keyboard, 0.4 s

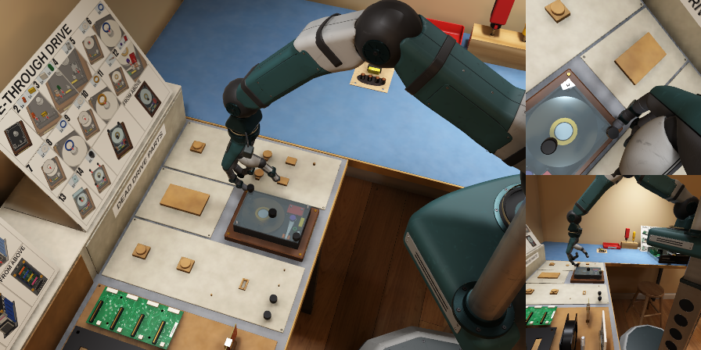R -9 1058 815, 59 80 -14, -78 60 18, 49, tips 15 3 124, 15 92 125, 6 44 74. Base. Camera 1145, 0 79 62, 100 0 0

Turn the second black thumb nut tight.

> a12 s13 e48 x15 index 0 -1 -1
